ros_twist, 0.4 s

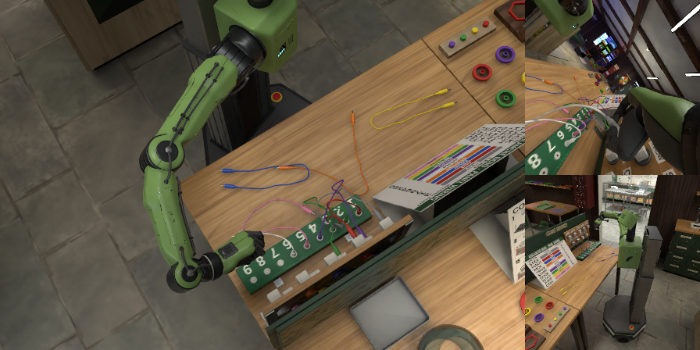R 425 -514 1041, 42 35 -84, 8 91 41, 0, tips 18 36 105, 19 56 107, 6 45 63, -10 43 55. Base. Camera 721 -749 2512, -26 25 -93, 79 60 -6

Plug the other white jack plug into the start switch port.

twist: {linear: {x: 0.106, y: -0.106, z: -0.009}, angular: {x: -0.20, y: -0.03, z: -0.74}}
gripper: {position: 0.000}
thumb: {thumb_x: 0.000, thumb_y: 0.000, thumb_z: 0.000}
index: {index_x: 0.000, index_y: 0.000, index_z: 0.000}
middle: {middle_x: 0.000, middle_y: 0.000, middle_z: 0.000}
ring: {ring_x: 0.000, ring_y: 0.000, ring_z: 0.000}
cmd_vel: {linear: {x: 0.000, y: 0.000}, angular: {z: 0.000}}
